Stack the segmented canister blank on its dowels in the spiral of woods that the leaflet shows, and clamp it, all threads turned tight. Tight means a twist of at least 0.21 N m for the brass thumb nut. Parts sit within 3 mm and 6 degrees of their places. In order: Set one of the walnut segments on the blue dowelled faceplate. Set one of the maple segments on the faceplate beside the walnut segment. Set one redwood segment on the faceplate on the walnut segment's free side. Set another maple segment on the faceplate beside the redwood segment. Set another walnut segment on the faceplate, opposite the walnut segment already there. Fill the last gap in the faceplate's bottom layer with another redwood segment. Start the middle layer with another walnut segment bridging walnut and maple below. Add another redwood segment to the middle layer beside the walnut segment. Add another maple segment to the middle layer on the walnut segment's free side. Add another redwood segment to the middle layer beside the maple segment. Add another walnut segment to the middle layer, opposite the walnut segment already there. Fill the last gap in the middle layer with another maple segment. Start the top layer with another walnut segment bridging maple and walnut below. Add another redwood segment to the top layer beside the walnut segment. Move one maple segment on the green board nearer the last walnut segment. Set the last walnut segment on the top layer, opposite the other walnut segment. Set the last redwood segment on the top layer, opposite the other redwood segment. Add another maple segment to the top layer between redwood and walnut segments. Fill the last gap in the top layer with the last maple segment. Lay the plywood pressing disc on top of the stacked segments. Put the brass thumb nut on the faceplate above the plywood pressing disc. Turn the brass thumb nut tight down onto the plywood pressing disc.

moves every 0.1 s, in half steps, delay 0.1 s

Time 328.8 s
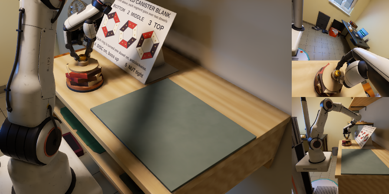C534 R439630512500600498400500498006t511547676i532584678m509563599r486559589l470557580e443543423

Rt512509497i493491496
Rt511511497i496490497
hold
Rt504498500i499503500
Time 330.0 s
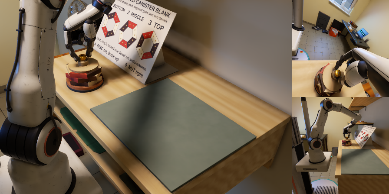C534 R439630512500600499400500498005t503547677i541582678m509563599r486559589l470557580e443543423

Rt509511499i494489497
Rt509505499i495492497
Rt509504499i495492497
Rt510504499i494493497
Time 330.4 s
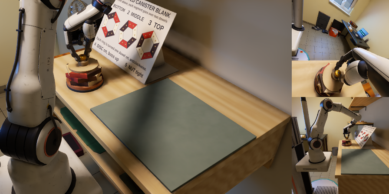C534 R439630512500600498400500498000t507551676i539580678m509563599r486559589l470557580e443543423

Rt511504498i493493496
Rt512505498i491493496
Rt513507497i491493496
Rt513508497i492491496
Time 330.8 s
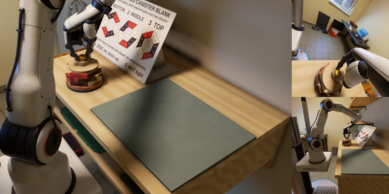C534 R439631512500600499400500498008t514545676i529585678m509563599r486559589l470557580e443543423

Rt512510497i495490497
hold
Rt504499500i498502500
Rt503495500i499505500
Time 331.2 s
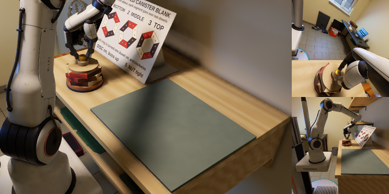C534 R439631513500600499400500498011t522543676i522586678m509563599r486559589l470557580e443543423

Rt502495500
Rt495497500i504503500
Rt486501500i512499500
Rt481507500i517494500
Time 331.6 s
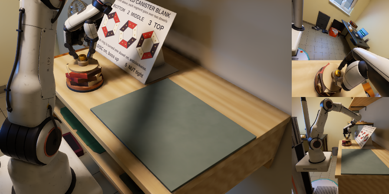C534 R439630512500600499400500498017t517538677i528590678m509563599r486559589l470557580e443543423

Rt484509500i515491500
Rt494510499i506491499
Rt503510499i498490498
Rt509511499i494489497
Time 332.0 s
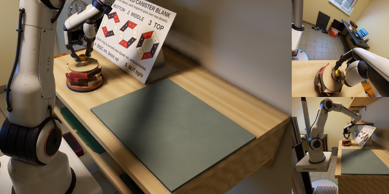C534 R439630512500600498400500498000t504550676i541580677m509563599r486559589l470557580e443543423

Rt510506500i494491498
hold
Rt509505499i494493497
Rt510505498i493493496
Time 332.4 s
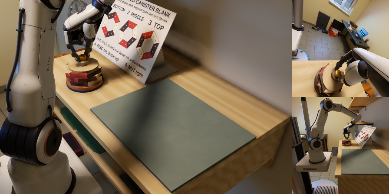C534 R439630512500600499400500498000t507550677i539580678m509563599r486559589l470557580e443543423

Rt512505498i492493496
Rt513506498i492493496
Rt513507498i492492497
Rt512509497i493491496
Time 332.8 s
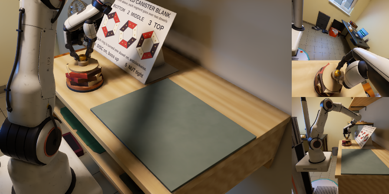C534 R439630512500600499400500498008t515545677i528585678m509563599r486559589l470557580e443543423

Rt511510497i496490497
Rt506499500i497501500
Rt504497500i499503500
Rt502495500i499505500
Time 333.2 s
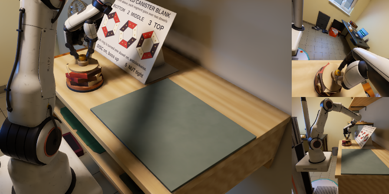C534 R439630512500600499400500498013t523541677i522588678m509563599r486559589l470557580e443543423

Rt498496500i502503500
Rt490499500i509501500
Rt483505500i516496500
Rt482509500i516492500
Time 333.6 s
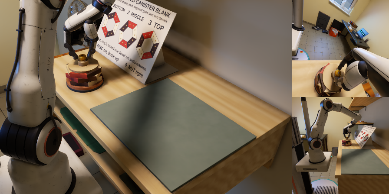C534 R439630512500600499400500498017t517539677i529590678m509563599r486559589l470557580e443543423

Rt489510499i509491499
Rt499510499i501490498
Rt507511499i495489498
Rt509510499i493489497
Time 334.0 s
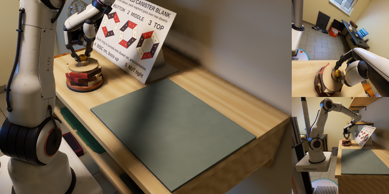C534 R439630512500600498400500498000t504551676i541580677m509563599r486559589l470557580e443543423

Rt509505500i494492498
Rt510504500
Rt510504499i494493497
Rt512504498i493493496
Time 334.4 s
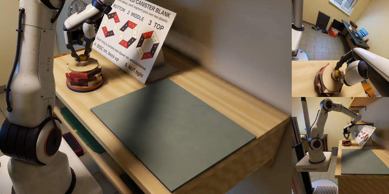C534 R439630512500600499400500498001t507550677i537581678m509563599r486559589l470557580e443543423

Rt513505498i492493496
Rt513506498i492492496
Rt513508497i493491496
Rt512510497i495490497
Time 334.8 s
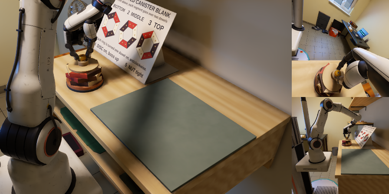C534 R439630512500600499400500498009t516544677i527586678m509563599r486559589l470557580e443543423

hold
Rt504498500i498502500
R499498496t502495500i499505500
Rt500495500
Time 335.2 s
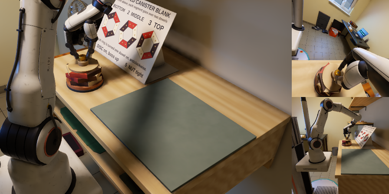C534 R439630513500600499400500498013t523542677i522587678m509563599r486559589l470557580e443543423

Rt493498500i506502500
Rt485503500i513498500
Rt481508500i517493500
Rt486510500i513491500
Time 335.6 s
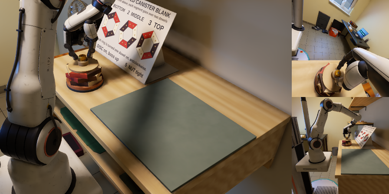C534 R439630512500600499400500498015t512540677i533589678m509563599r486559589l470557580e443543423

Rt496509499i505491499
Rt505510499i497490498
Rt509511499i493489497
Rt509506500i494491497
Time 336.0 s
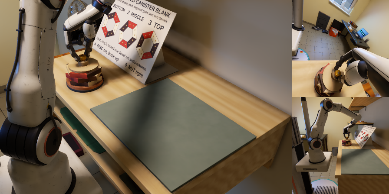C534 R439630512500600498400500498000t506552676i540579678m509563599r486559589l470557580e443543423

Ri495492497
Rt509504499i495492497
Rt509505499i494493497
Rt510505498i493493496
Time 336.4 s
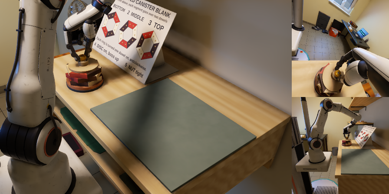C534 R439630512500600498400500498002t508549677i537581678m509563599r486559589l470557580e443543423

Rt510506498i493492496
Rt511507497i494492496
Rt510508497i495491496
Rt509509498i496491497
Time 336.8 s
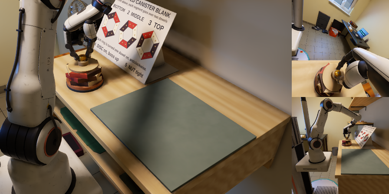C534 R439631512500600499400500498008t514545676i530585678m509563599r486559589l470557580e443543423

Rt502498500i498501500
Rt500496500i500504500
Rt499495500i501505500
Rt497498500i504502500
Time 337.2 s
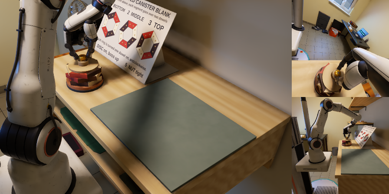C534 R439630512500600499400500498015t516540676i528589678m509563599r486559589l470557580e443543423

Rt492502500i508498500
Rt488506500i511494500
Rt489508500i510493500
Rt495508500i505493499
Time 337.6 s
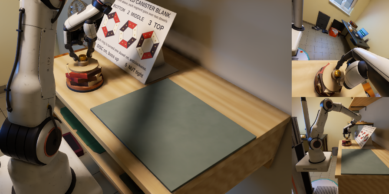C534 R439630512500600499400500498010t505543677i538586678m509563599r486559589l470557580e443543423

Rt503509499i499491498
Rt508510499i494489497
Rt509510499i493489497
Rt509505500i495492498
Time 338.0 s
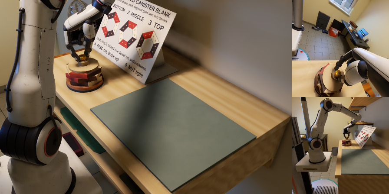C534 R439630512500600498400500498000t505552676i540579677m509563599r486559589l470557580e443543423

hold
Ri496492497
Rt508505499
hold
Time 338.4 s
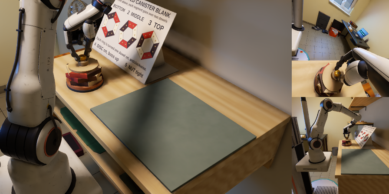C534 R439630512500600498400500498000t507551677i538580678m509563599r486559589l470557580e443543423

Ri496492497
hold
Ri496492497
Rt508506499
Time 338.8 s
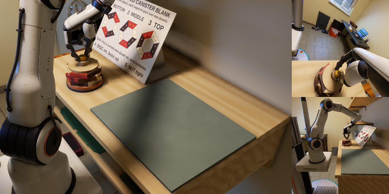C534 R439630512500600498400500498001t508550676i537581678m509563599r486559589l470557580e443543423

Rt504505499i498493497
Rt498499500i501499499
Rt495496500i503503499
Rt498494500i500504500
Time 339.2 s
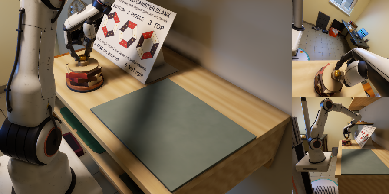C534 R439630512500600498400500498003t506548676i539583677m509563599r486559589l470557580e443543423

Rt505492500i495506500
Rt513492500i489507500
Rt515494500i486505500
R500500497t498501500i501499500
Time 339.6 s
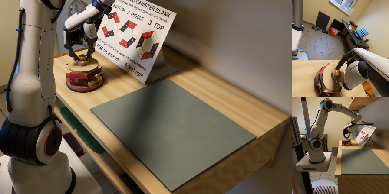C534 R439630512500600499400500498017t517539676i528591677m509563599r486559589l470557580e443543423

Rt500502501i497501501m500499504r500499502l500499501
Rt504501500i494503500m499499507r500498505l501498504
Rl501498504
R500490497l500500503
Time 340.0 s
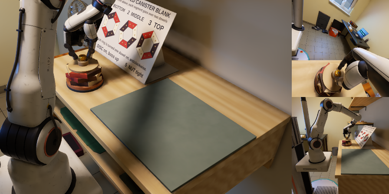C534 R439631512500600499400500498016t519540677i523592678m509562604r486558592l470556583e443543423

R500478497i499500500l500500501
R500468497502500499500
R499466498503500500500
R499474498
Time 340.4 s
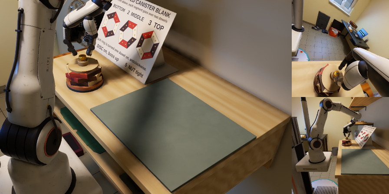C534 R439625512500600500400500498017t521540676i522594678m509562606r486557593l470555584e443542421

R500486497
hold
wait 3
R502498496
hold
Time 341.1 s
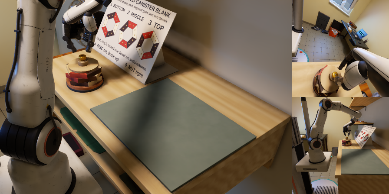C534 R439623512500600500400500498017t521540676i522594678m509562606r486557593l470555584e443542421

R500498494
Ri501500500m499500500
R500498497
hold
Rt500498501i500503501m500500501
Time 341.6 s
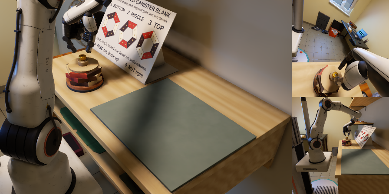C534 R439623512500600500400500498016t521540676i523593678m508562606r486557593l470555584e443542421

Rt500487503i501516503m499501512
Rt500471503i502527503m498517546
Rt501455499i508534501m498557566
Rt501463497i508534497m500574553
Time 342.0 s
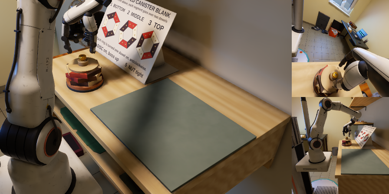C534 R439623512500600500400500498054t521518680i525616681m507570641r486557593l470555584e443542421

Ri508525496m502557521
Rt500489497i504514497m502525502
Rm501516499
Rm501511500
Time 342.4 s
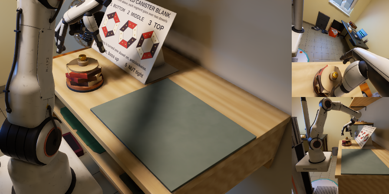C534 R439623512500600500400500498136t521485675i534648677m508642678r486557593l470555584e443542421

hold
hold
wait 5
R503508497t500507502i500498501m500498500
R503516497t500513502i500493501m500493500
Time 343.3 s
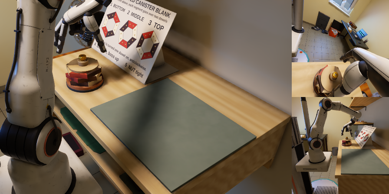C534 R439624512500600500400500498136t521486675i534647678m509649678r486557593l470555584e443542421

R503520497t500516501i500488500m500489500
R505518496502500499500t500511500i500490500m500489500
R505518496t500509500i500491500m500489500
R503516497t500511500i500489500m500488500
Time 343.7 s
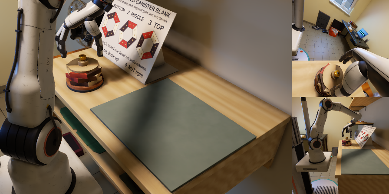C534 R440628512500600500400500498112t522502677i534634678m509636678r486557593l470555584e443542421

R502510499t500512500i500490500m500488500
Rt500510500i500491500m500488500
Rt500509500i500490500m500488500
Rt500509500i500490500m500488500
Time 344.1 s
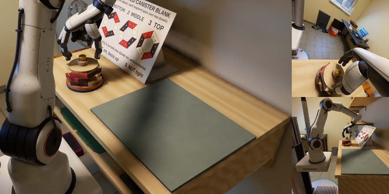C534 R441630512500600500400500498084t522515677i534621679m508620678r486557593l470555584e443542422

Rt500509500i500489500m500488500
Rt500509500i500488500m500488500
Rt500509500i500487500m501488500
Rt500509500i500486500m501487500
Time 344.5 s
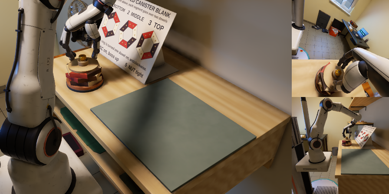C534 R441630512500600500400500498057t522527677i534605679m508604678r486557593l470555584e443542422

Rt500510500i500486500m500487500
Rt500511500i500486500m500487500
Rt500511499i500486499m500487499
Rt500512499i500498499m500494499
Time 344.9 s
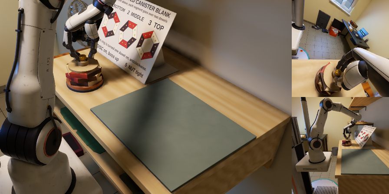C534 R440630512500600500400500498024t522541677i535588679m509586679r486557593l470555584e443542422

Rt500511500i499500499m500500499
Rt500501499i498493498m499496498
Rt501510496i498486497m499489496r500500497l500501498
Rt502519492i497481494m499484493r500500496l501501496
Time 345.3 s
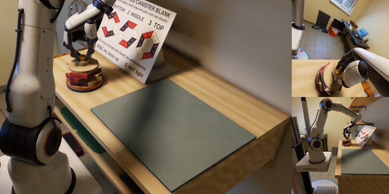C534 R440630512500600500400500498019t521546676i534587679m509585678r486557593l470556584e443542422

Rt503525491i497481494m499485494r500500496
Ri497483494r500500496l501501496
Rr499500496l501501497
Rt502524492r499500496l500501497
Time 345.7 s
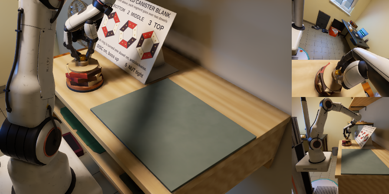C534 R440630512500600500400500498017t522546676i535585679m508583678r486557588l470557579e443542422

Rr500501496l500501497
hold
R505498496500502500500i496483494r500501496l500501497
R505500496500516500500
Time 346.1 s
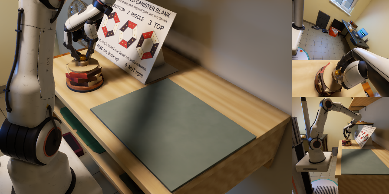C534 R440630512500600500400500499017t521546676i535585679m508583678r486558583l469558575e443542422

R505500496500530497500r499501497l500501497
R505500496500536497500
R505502496502536499500r500502499
R505504496502536499500
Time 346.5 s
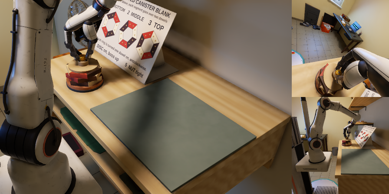C534 R440630512500600499402500520017t520546676i534585679m508584678r486559580l469559572e442540417

R505504496502538499500
R505504496502538499500
R505504496502536499500
R505504496502536499500
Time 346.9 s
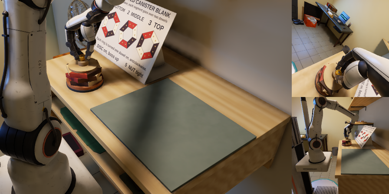C534 R440630512499600499413500549017t520546676i534585679m508583678r486560580l469559572e439537407

R503504495502538499500
R503504495500538497500
R502504496500536497500
R502504496502536499500
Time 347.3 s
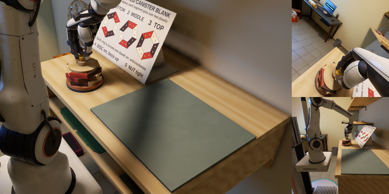C534 R440630512500600499430500571017t520546676i534585679m508583678r486560580l469559572e436536399

R503504495502536499500
R502504496502536499500
R502504496500538497500
R502504496500538497500
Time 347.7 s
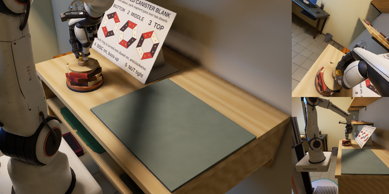C534 R440630511500600500452500588017t520546676i534585679m508583678r486560580l469559572e434535391

R502504496499536498500
R503504495499536498500
R502504496500536497500
R500504494502538499500
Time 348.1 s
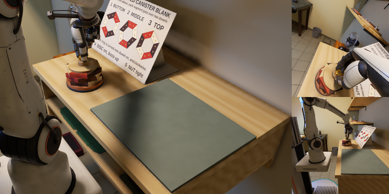C534 R440630511500600499477501597016t519546676i534584678m508583678r486560580l469559572e432535385

R500504494502538499500
R500504494499538498500t506524492r499501499
R500504494499536498500
R499504496499536498500
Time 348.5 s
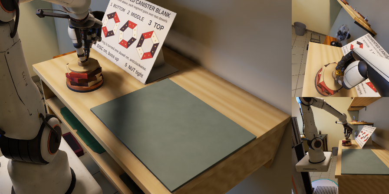C534 R440631511500600500505500600016t519546676i534584678m508583678r486561579l469559572e432535380

R499504496499536498500
R499504496499536498500
R499504496499538498500t508524492
R499504496499538498500
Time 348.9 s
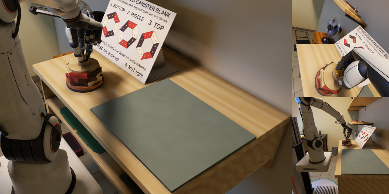C534 R440631511500600500532500595016t518546675i534584678m508584678r485561579l469559572e433535380

R499504496499538498500
R499502496499538498500
R499502496499538498500t510524492
R500502497500538500500
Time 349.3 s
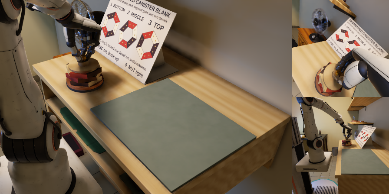C534 R440631511500600500554500584016t518547675i534584678m508584678r485561579l469559572e433535382

R500502497500538500500
R499502498499538498500
R499502498497536500500
R500502497497524500500
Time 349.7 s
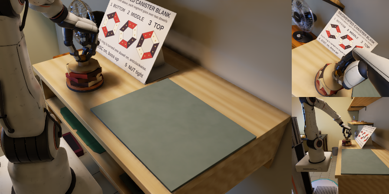C534 R440631511500600501576500565016t517546675i534583678m508584678r485561579l469559572e433535388

Rt512525491i496484494
hold
hold
R500502497500506500500
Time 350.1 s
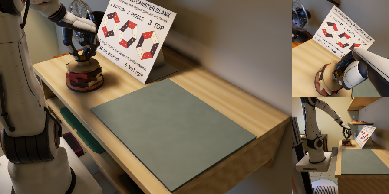C534 R440631511500600500579500562016t517546675i534583678m508583678r485561579l469559572e432535390

R500504497500510500500
R500504497498510501500
R500504497498510501500t513525492
hold
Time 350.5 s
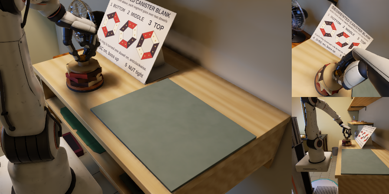C534 R440631511500600500582500558016t519546675i534583678m508583678r485561579l469559572e432535391

hold
R497504497498508501500
R497504497498512501500
R497504497500512500500
